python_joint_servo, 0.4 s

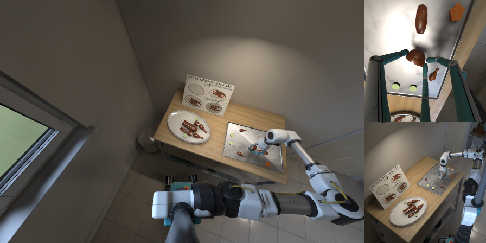R joints 51 104 -69 100 -84 70 36, 324 -576 56, 0 0 -100, -76 64 0, 38, tips 0 -58 201, 8 4 200, -9 5 199. Torso joints 379. Base. Camera 59 -15 1037, 49 -1 -87, -4 -100 -1
arm.servo_j([0.886, 1.814, -1.204, 1.737, -1.465, 1.224, 0.636])
arm.gripper.move(0.038)
arm.move_thumb(0.000, -0.058, 0.201)
arm.move_index(0.008, 0.004, 0.200)
arm.move_middle(-0.009, 0.005, 0.199)
torso.move(0.379)
base.move(0.000, 0.000, 0.000)

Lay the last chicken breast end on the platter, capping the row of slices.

arm.servo_j([0.910, 1.725, -1.075, 1.806, -1.522, 1.372, 0.384])
arm.gripper.move(0.023)
arm.move_thumb(0.000, -0.053, 0.201)
arm.move_middle(-0.006, -0.001, 0.198)
